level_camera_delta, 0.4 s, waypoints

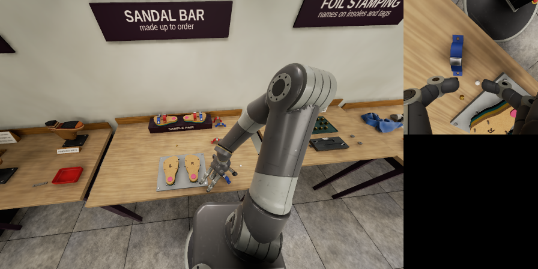R 110 812 367, -1 100 0, -74 -1 -68, 37, tips 0 -32 158, 30 125 157, 0 29 160, -30 125 157. Base. Camera 1701, 0 76 65, 100 0 0

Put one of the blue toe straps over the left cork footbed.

R540501501500501499501t500500500i500500500m500500500r500500501 B500500500
